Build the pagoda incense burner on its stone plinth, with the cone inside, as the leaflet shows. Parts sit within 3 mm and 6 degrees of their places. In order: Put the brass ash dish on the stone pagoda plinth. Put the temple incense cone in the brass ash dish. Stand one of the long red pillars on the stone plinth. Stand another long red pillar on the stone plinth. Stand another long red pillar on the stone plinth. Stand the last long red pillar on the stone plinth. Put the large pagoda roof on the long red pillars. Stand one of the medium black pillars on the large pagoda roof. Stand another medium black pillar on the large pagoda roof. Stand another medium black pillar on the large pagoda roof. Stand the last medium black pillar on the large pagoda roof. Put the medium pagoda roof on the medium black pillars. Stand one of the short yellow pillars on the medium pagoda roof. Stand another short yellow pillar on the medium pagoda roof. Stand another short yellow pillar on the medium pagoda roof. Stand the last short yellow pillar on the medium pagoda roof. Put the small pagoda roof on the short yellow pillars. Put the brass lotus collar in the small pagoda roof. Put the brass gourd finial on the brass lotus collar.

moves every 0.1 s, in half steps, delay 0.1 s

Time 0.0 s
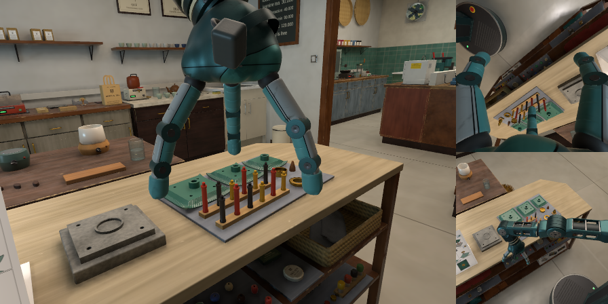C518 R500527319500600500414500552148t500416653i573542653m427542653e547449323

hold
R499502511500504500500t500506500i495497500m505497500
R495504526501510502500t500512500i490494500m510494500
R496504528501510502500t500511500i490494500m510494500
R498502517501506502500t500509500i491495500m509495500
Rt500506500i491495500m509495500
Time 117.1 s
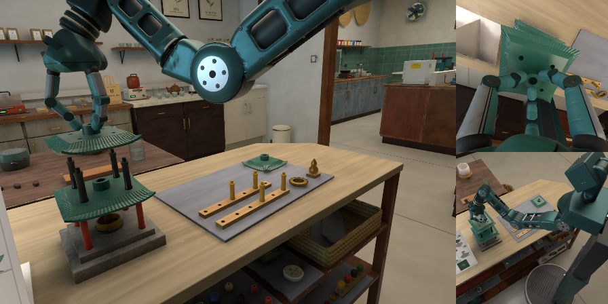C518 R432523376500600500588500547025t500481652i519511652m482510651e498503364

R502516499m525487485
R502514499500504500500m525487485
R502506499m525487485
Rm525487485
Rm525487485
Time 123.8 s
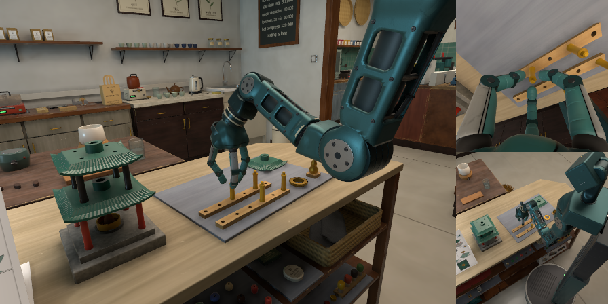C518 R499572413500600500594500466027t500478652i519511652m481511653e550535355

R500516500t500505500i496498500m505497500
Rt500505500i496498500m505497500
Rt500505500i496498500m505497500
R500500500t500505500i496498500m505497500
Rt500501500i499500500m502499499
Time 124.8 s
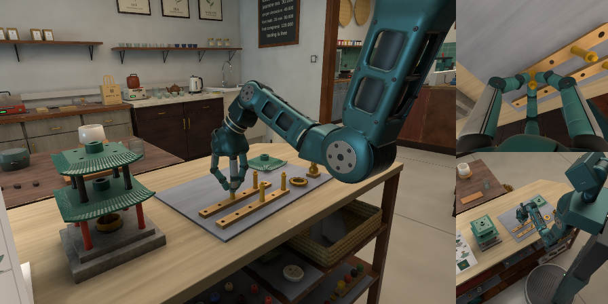C518 R499576413500600500594500466009t500488652i513507652m490506652e551536354

R490444494500498500500
R477428488500494500500
R456416480500486500500
R439412471498482501500
R426412465497480499500
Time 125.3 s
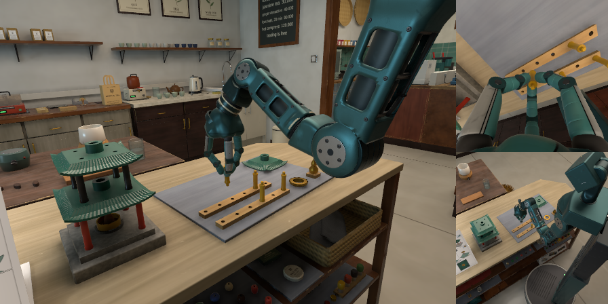C518 R494561411500600501596500470009t500488652i513507652m490506652e546534359

R422416462499478498500
R418422460500476500500
R416426459498476501500
R413430458498478501500
R410432458500480500500
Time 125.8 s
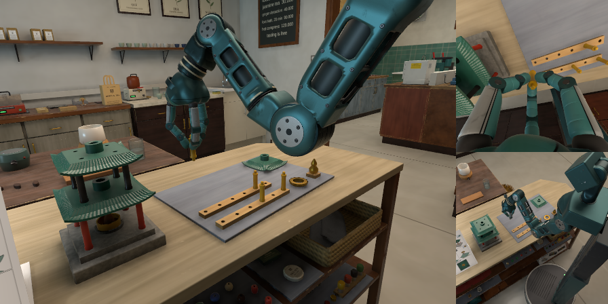C518 R474540402500600500599500490009t500488652i513507652m490506652e529526367

R409436456500480500500
R408438454498480501500
R408442454498480501500
R405446453500480500500
R403452453501482502500
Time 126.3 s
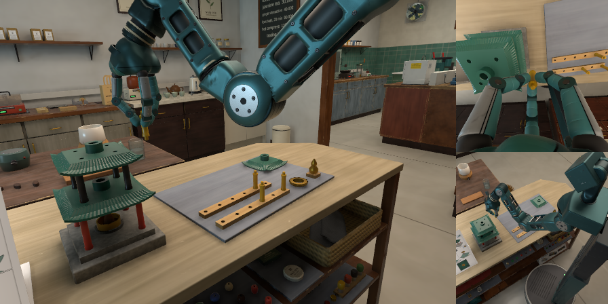C518 R451524391501600500600499508009t500488652i513507652m490506652e509512369

R400460452499484503500
R405474453499484503500
R416490459501486502500i487492492m512493493
R442514472501490502500
R466530485
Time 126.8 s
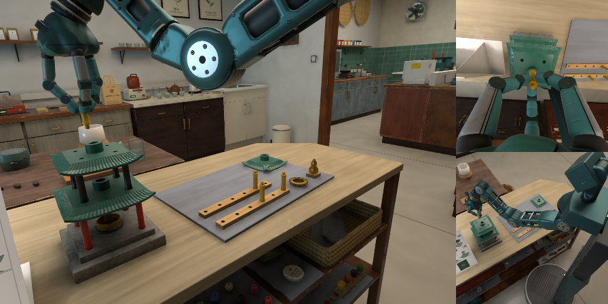C518 R426516379501600500597499523009t500488652i513507652m490506652e493496364

R488530495
R498520501
R501510502
hold
hold
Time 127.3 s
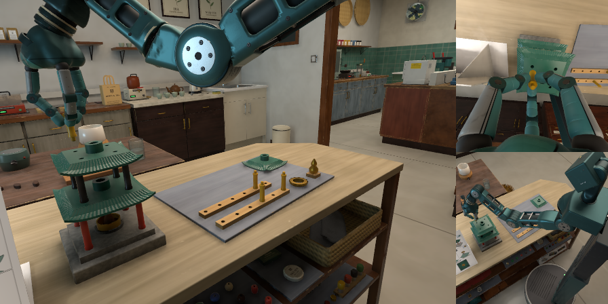C518 R422521377500600500597500524009t500488652i513507652m490506652e493497363

R498508501
R498516501
R498520501
R500520500
R500518500
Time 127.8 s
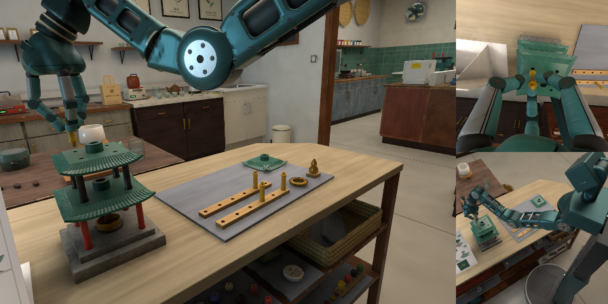C518 R421524378500600500597500524009t500488652i513507652m490506652e493497362

R500518500
R500516500
R500516500
R500510500
hold
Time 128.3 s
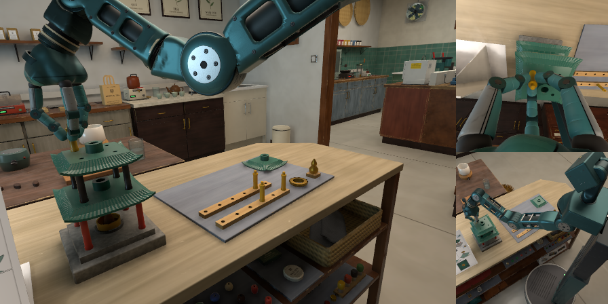C518 R421528378500600500597500524009t500488652i513507652m490506652e494500362

hold
Rt500505498i493496497m506497497
R500500500t500500501i499500500m501500500
Rt500499500i501500500m499500500
Rt500499500i501501500m499501500
Rt500498499i502501499m498501499
Rt500497499i502501499m498501499
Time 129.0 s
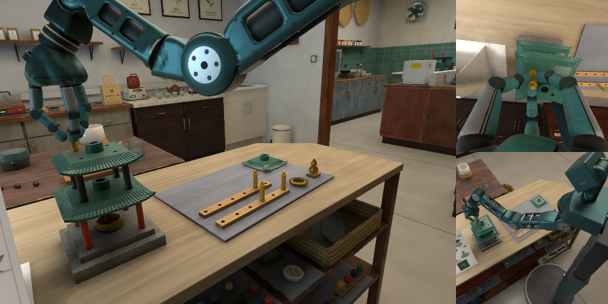C518 R421528378500600500597500524012t500486653i514508652m488507653e494500362

Rt500491500i508504500m491505500
Rt500489501i509505501m490506501
Ri506503501
Rt500496500
R500498500
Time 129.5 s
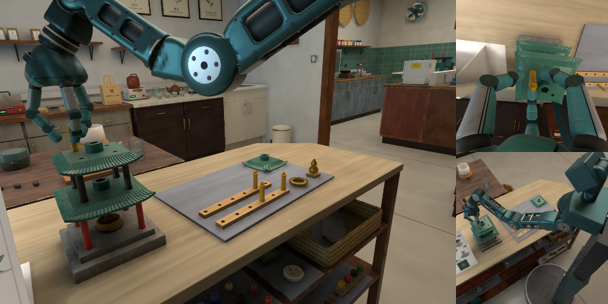C518 R421529378500600500597500524033t500475653i522513652m479512653e495500362

R500484500
R500468500
R501450502
R504444502
R523456507500502500500
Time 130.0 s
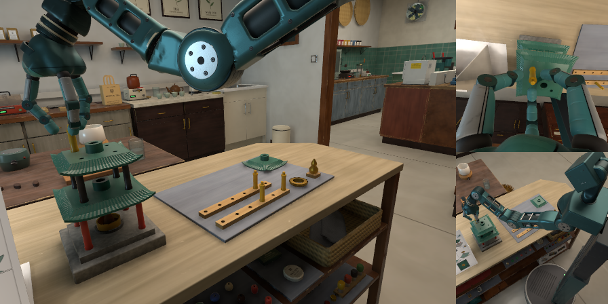C518 R421523378500600500597500524035t500474652i522513652m478513653e493497363

R544476516500506500500
R570502524499508498500
R587518530499510498500
R599534535499514498500
R602540535500516500500
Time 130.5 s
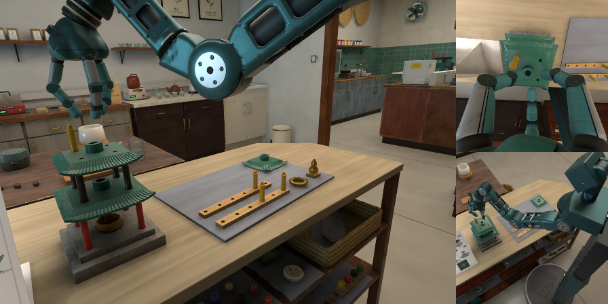C518 R434519382500600500598500519035t500474652i522513652m478513653e498503365

R601544534499516498500
R601546534499516498500
R601550534499518498500
R598552533501518497500
R595552532501520497500
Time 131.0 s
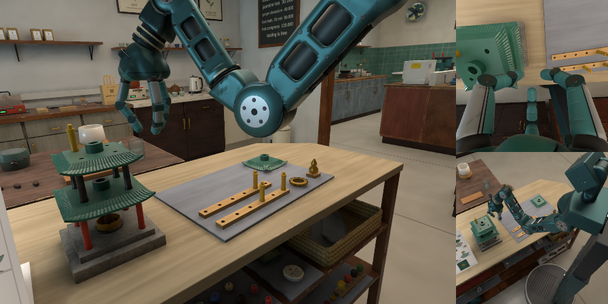C518 R460530390499600500600501505035t500474652i522513652m478513653e517520367

R596552534499520498500
R596554534499522498500
R595554532502524499500
R594556530502526499500
R594556530500526500500
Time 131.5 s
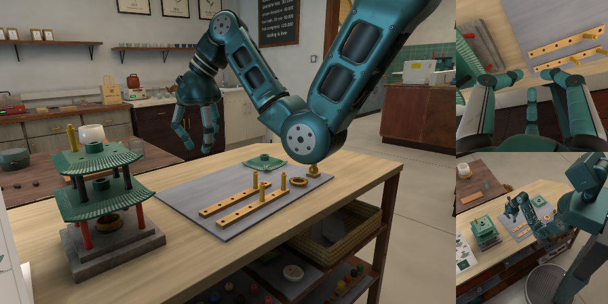C518 R485543398500600500599500486035t500474652i522513652m478513653e537531362

R593558531499526498500
R591558532501528497500
R585558531502528499500
R579558528502526499500
R561552520502520499500
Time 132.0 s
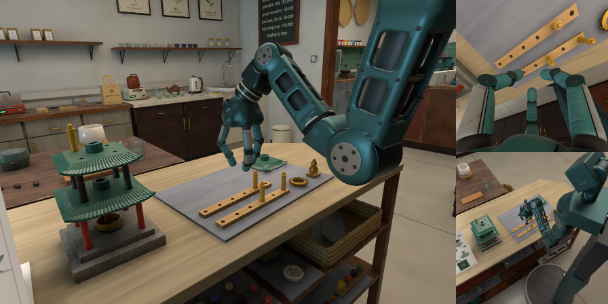C518 R509558406500600500593500462035t500474652i522513652m478513653e554536352

R540542513502514499500
R519528505
R506516503
R500508500499500498500
hold
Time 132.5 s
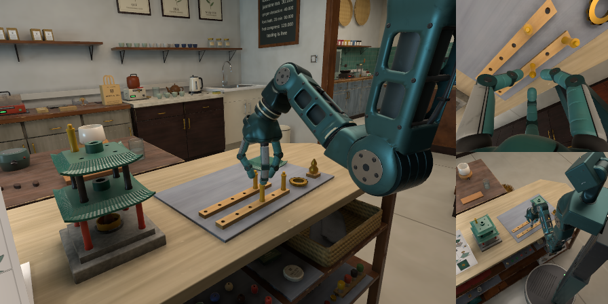C518 R518567409500600500588500453035t500474652i522513652m478513653e558537346

hold
R503514501t500502500i498499500m503499500
R503526501t500505500i496498500m505497500
R503534501t500505500
R501532502t500505500i496498500m505497500
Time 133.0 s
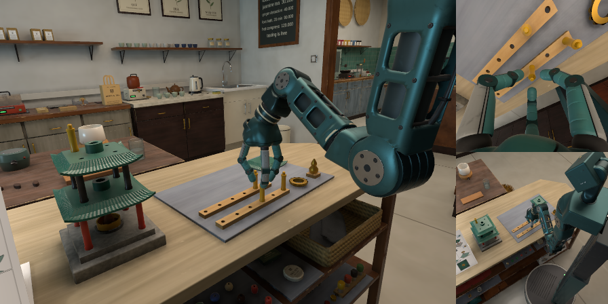C518 R519570409500600500588499452031t500476652i521512652m479512653e559538345

R500526500t500505500i496498500m505497500
R500516500501502502500t500505500i496498500m505497500
R500508500t500505500i496497500m505497500
Rt500505500i496497500m505497499
Rt500505500i496497500m505497499
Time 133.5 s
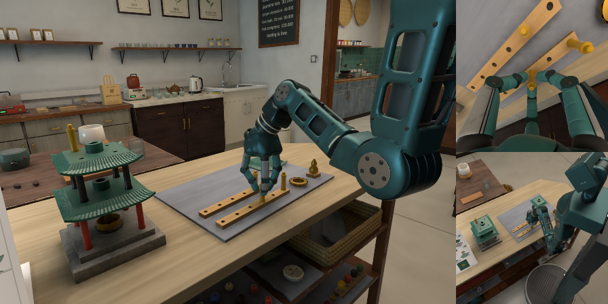C518 R519576409500600500588500452016t500484652i515509653m487508653e560538343

Rt500505500i495497500m505497500
Rt500502499i496498498m504498498
Rt500506496i491495494m509495494
R500498500t500510493i486492491m514492490
R500486500t500511494
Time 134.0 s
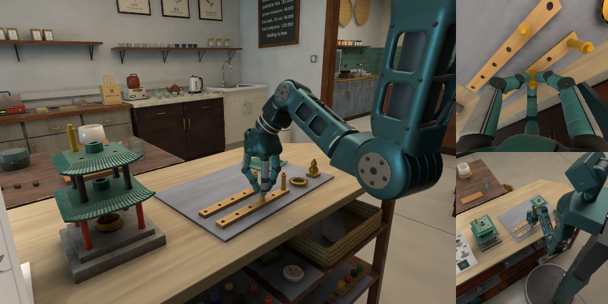C518 R519576409500600500588500452010t500487653i513507653m489506653e560538343

R497470499500498500500t500510495
R482448497500494500500
R465432492500490500500
R443422490499482498500
R426420485499478498500
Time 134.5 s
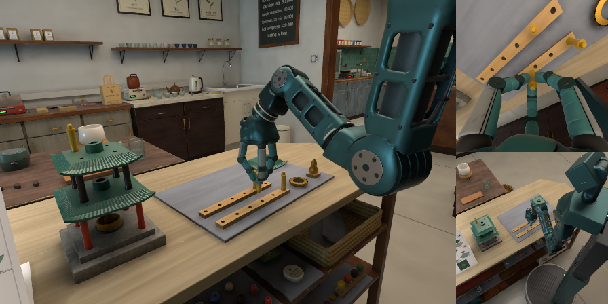C518 R516566408500600501589501455009t500488652i512507652m490506652e558537347

R414422481500474500500
R411426475498474501500
R411430471498474501500
R410432469498474501500
R408436466500474500500
